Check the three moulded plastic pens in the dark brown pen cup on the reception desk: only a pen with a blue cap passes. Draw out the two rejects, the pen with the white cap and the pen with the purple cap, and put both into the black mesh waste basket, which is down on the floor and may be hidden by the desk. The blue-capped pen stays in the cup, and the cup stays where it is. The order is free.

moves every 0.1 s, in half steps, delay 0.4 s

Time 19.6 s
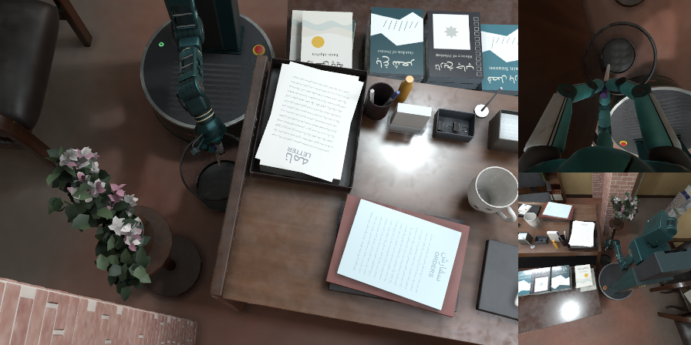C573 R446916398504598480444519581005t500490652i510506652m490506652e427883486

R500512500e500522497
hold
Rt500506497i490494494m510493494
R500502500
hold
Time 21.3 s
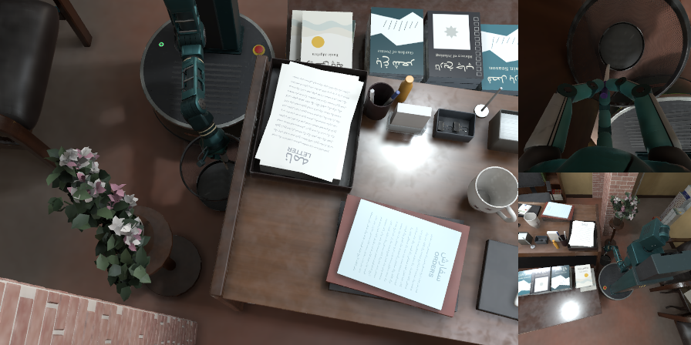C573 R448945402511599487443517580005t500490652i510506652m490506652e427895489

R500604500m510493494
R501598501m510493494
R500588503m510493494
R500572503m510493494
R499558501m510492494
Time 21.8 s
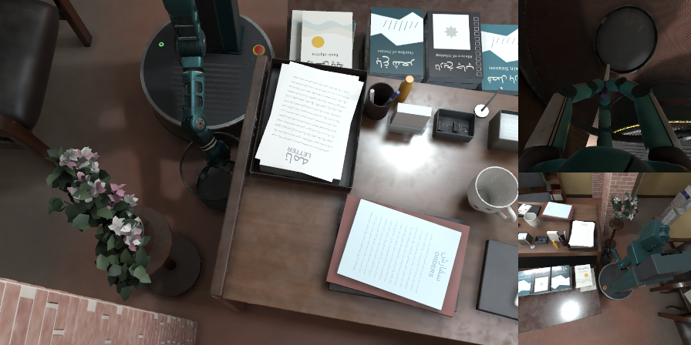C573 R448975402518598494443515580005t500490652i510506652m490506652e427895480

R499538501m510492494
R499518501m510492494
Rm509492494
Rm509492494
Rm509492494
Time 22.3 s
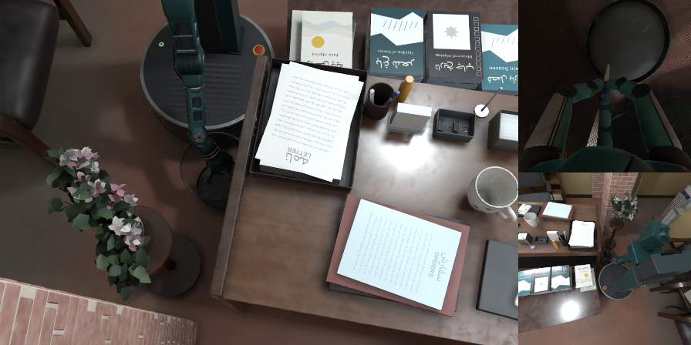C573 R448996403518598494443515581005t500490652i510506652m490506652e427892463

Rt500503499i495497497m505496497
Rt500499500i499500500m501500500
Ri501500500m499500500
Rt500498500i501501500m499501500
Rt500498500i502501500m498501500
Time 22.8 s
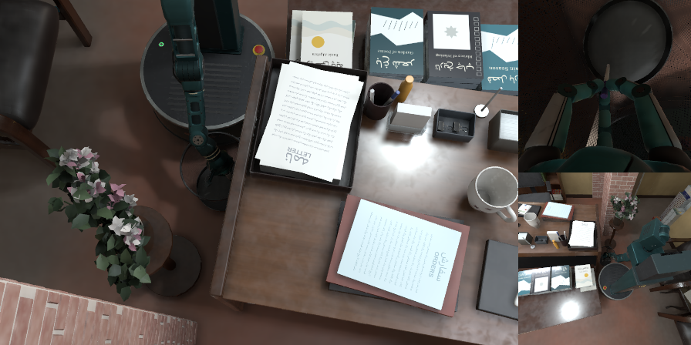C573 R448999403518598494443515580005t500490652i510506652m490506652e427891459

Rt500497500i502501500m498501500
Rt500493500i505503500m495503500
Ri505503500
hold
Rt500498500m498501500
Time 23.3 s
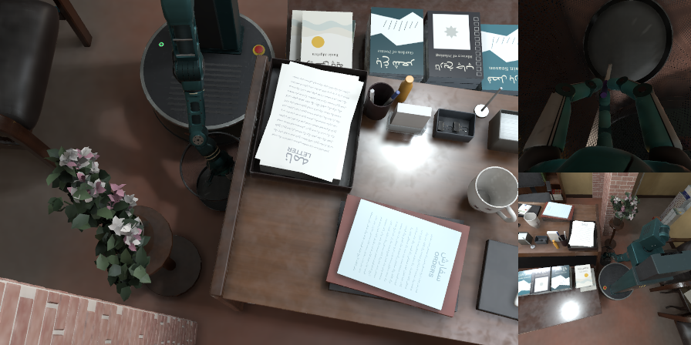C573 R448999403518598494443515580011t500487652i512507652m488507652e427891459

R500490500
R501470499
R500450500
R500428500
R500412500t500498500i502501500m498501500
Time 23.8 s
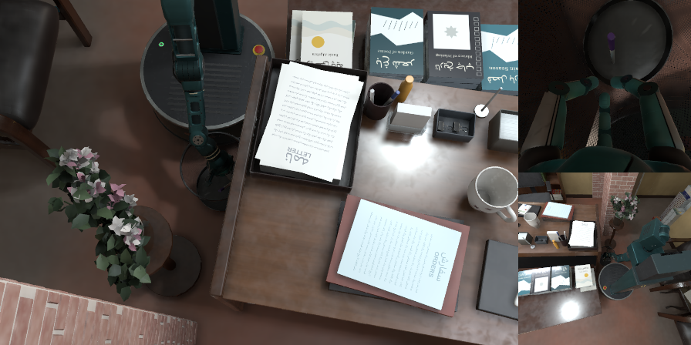C573 R448998403518598494443515580023t500480652i517510652m483510652e427891459

R500400500
R500394500t500497500i503502500m497502500
R500390500t500495500i504503500m496502500
R501390499
R501392499
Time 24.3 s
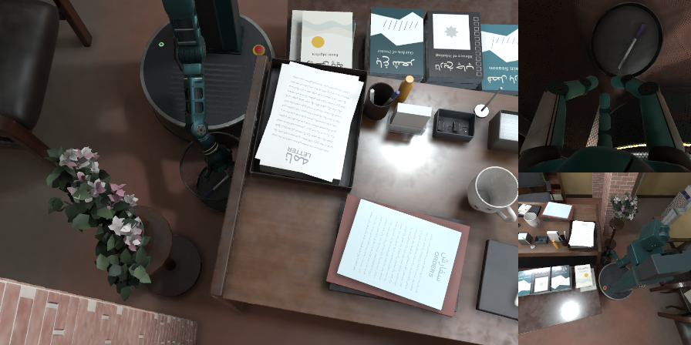C573 R448982403517598494442515580025t500479652i518510652m482510652e427894476

R501398499
R501408499
R500428500
R500458500
hold
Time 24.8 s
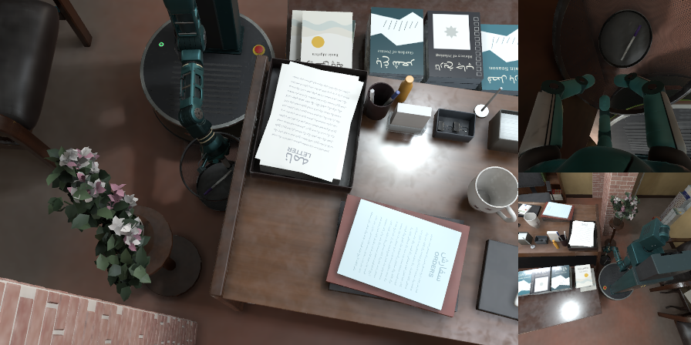C573 R448953403517598493443515581035t500474652i522513652m478513652e427895486

hold
hold
hold
hold
R500498500
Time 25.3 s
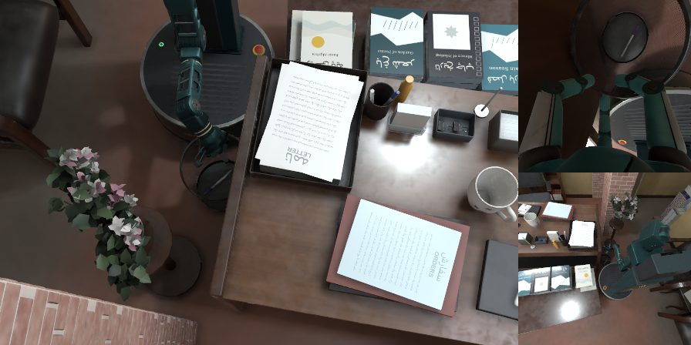C573 R448941403517598494443515581035t500473652i523513652m478513652e427895486

R500492500e500492500
R500486500e500484500
R500478500e500476500
R500472500e500472500
R500464500e500464500
R500458500e500458500
R500452500e500456500
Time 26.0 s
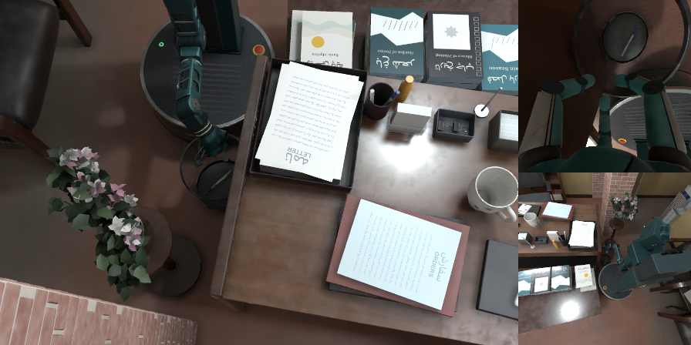C573 R448939403518598494443515580035t500473652i523513652m478513652e427893486

R500446500e500456497
R500448500e500456497
R501452499e500456500
R500456500e500456500
R500456500e500456500
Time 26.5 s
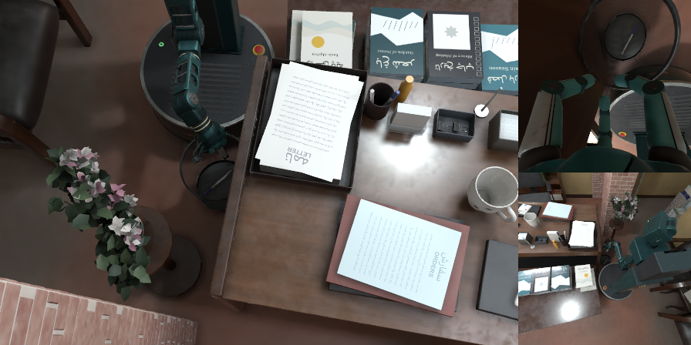C573 R448930403518598494443515580035t500473652i523513652m478513652e427884486

R500456500e500456500
R500456500e500456500
R500458500e500456500
R500458500e500456500
R500458500e500456500
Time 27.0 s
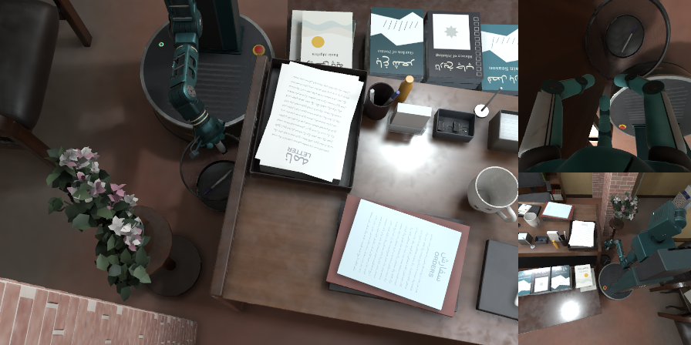C573 R448916403518598494443515580035t500473652i523513652m478513652e427873486

R500456500e500456500
R500456500e500456500
R500454500e500456500
R500456500e500456500
R500458500e500456500
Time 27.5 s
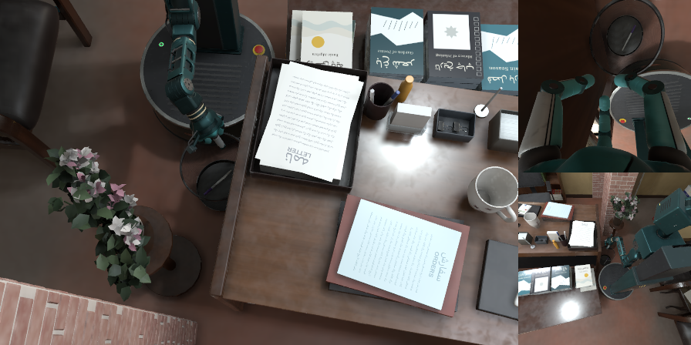C573 R448905403518598494443515580035t500473652i523513652m478513652e427861486

R500456500e500456500
R500456500e500456500
R500458500e500456500
R500456500e500456500
R500456500e500456500
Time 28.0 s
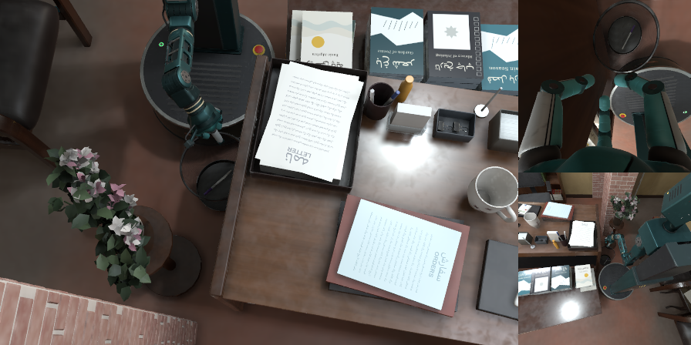C573 R448894403518598494443515580035t500473652i523513652m478513652e427850486

R500456500e500456500
R500456500e500456500
R500454500e500456500
R500458500e500456500
R500456500e500456500
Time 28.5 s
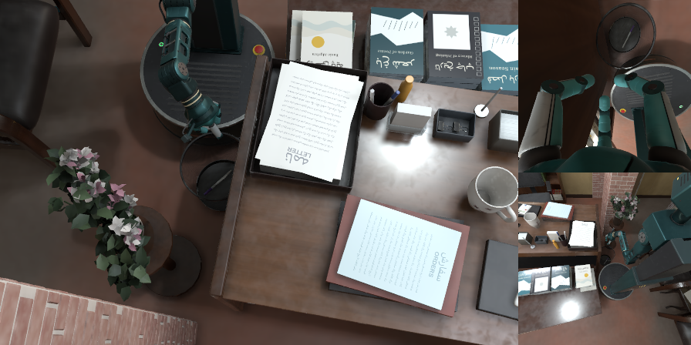C573 R448882403518598494443515580035t500473652i523513652m478513652e427838486

R500456500e500456500
R500456500e500456500
R500458500e500456500
R500456500e500456500
R500456500e500456500
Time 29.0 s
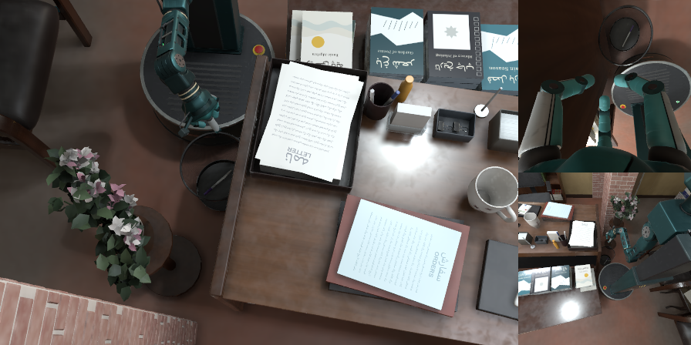C573 R448870403518598494443515580035t500473652i523513652m478513652e427827486

R500456500e500456500
R500458500e500456500
R500462500e500456500
R500468500e500456503
R500474500e500466500
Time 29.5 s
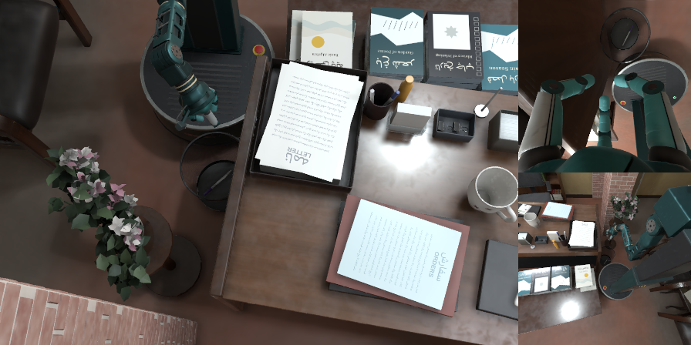C573 R448859403518598494443515580035t500473652i523513652m478513652e427815486

R500482500e500480500
R500490500e500492500
hold
hold
R501466499
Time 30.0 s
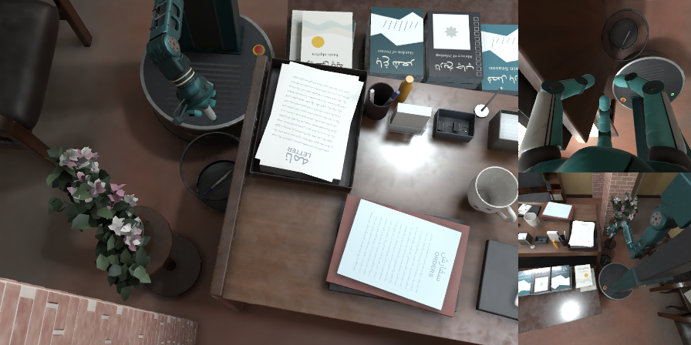C573 R448851403518598494443515580035t500473652i523513652m478513652e427805486

R503432500500498500500
R510406499500496500500
R517396500500494500500
R527392499501492501500
R538392499501488501500
R552396497501484501500
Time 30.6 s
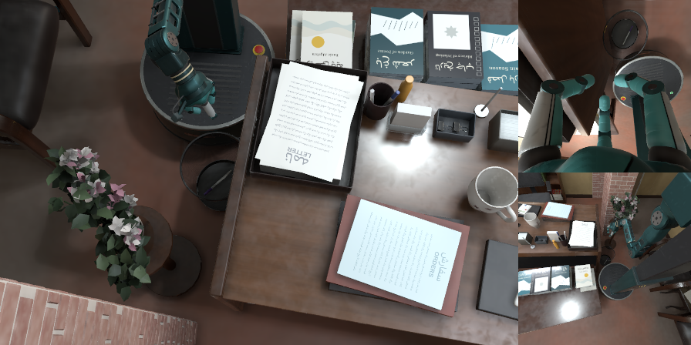C573 R448843403518598494442516580036t500473652i523513652m478513652e427804485

R564404497501480501500
R578416497501476501500
R589428497501474501500
R599442496501474501500
R605452496500474500500
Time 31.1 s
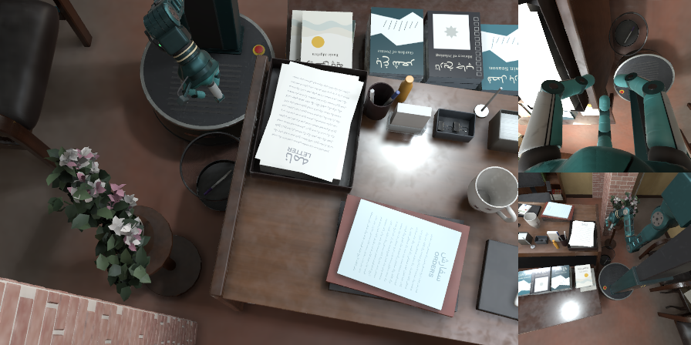C573 R456816403517598495435515575036t500473652i523513652m478513652e429802471

R610464496500474500500
R613476496499474501500
R616486496499476501500
R616492496499476501500
R615496497500478500500
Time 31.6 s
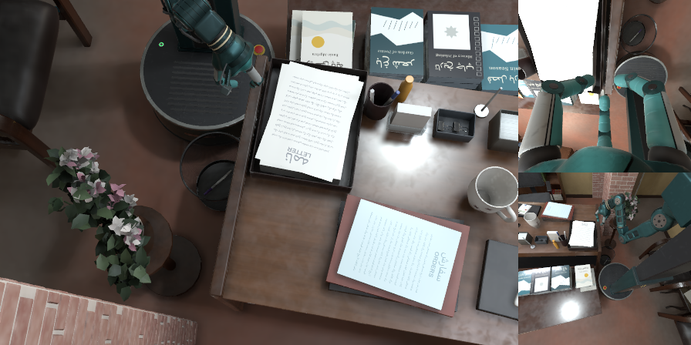C573 R479799402516599499420513559036t500473652i523513652m478513652e441795451

R613500496499480499500
R615502495499482499500
R615502495497484500500
R615506495497484500500
R613512496497486497500
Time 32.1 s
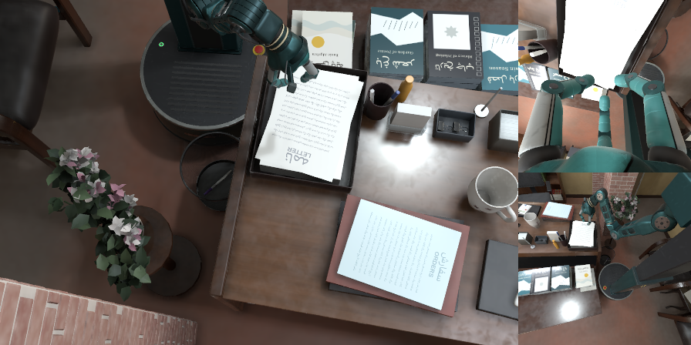C573 R509795401513599502409511540036t500473652i523513652m478513652e458787444

R606524494497488497500
R593534496499490499500
R568546495499494499500
R540550495497496497500
R516534496
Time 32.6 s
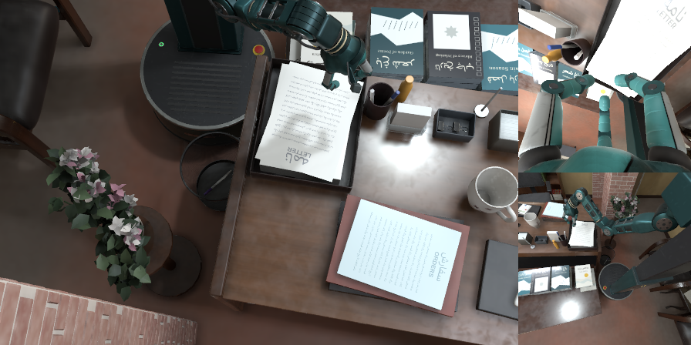C573 R539796400512599503404511525036t500473652i523513652m478513652e474775442

R503514497
hold
hold
hold
hold
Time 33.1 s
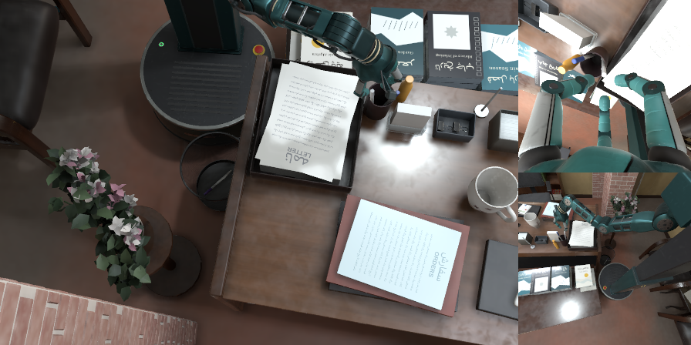C573 R555806400512599503402511519036t500473652i523513652m478513652e481768442

R503516500
R504532501t500501500i499500500
R506544503t500503499i496498498m504498498
R506546503t500501500i498499500m502499500
R506544503m501500500
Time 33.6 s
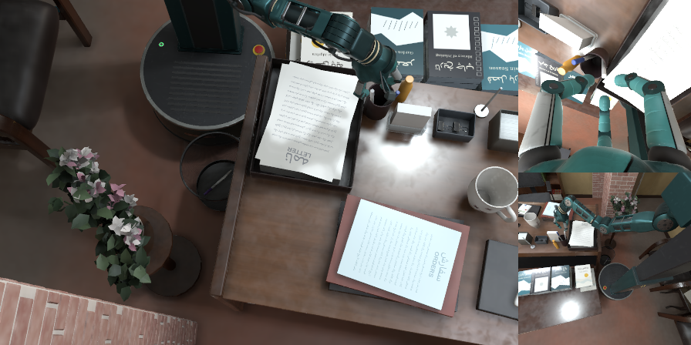C573 R555807400513599503403512519036t500473652i523513652m478513652e481769442

R504538501t500503499i496498499m504498499
R504530501500500500500t500501500i499499500m501499500
R503524503t500503501i497498501m503498501
R501514501t500503501i498499501
Rt500504500
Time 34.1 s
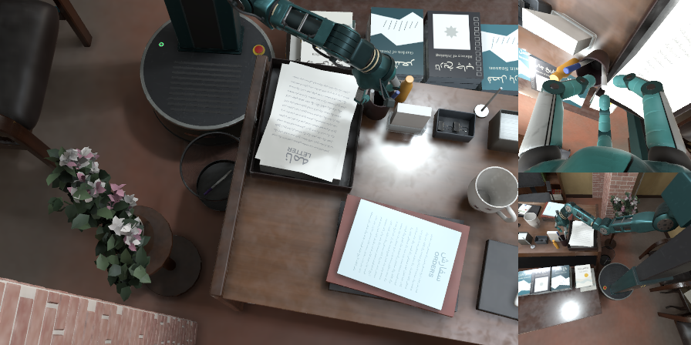C573 R556818400512599503403512519032t500475652i521512652m480512652e481770443

Rt500503499i496497498m504498498
Rt500502500i498499500m502499500
Rt500504500i496498500m504498500
hold
Rt500504500i496498500m504498500
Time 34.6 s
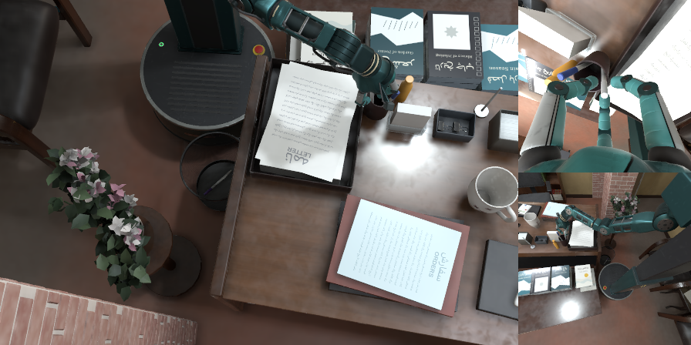C573 R557822401512599503403512519022t500480652i516509652m484510652e481770443

Rt500504500i496498500m504497500
Rt500504500i496498500m504497500
Rt500504500i496498500m505497500
Rt500499500i498499500m501500500
Rt500503498i496498497m505497497
Rt500506496i492495494m509495494
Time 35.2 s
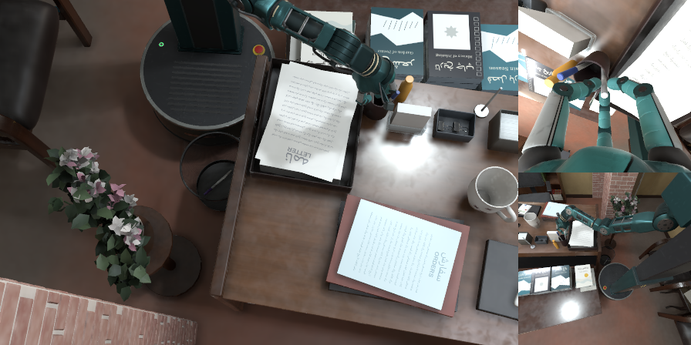C573 R557822401512599503403512519011t500486652i512507652m488507653e481770443

Rt500509496i489494493m511493493
hold
hold
R500478500
R500456500
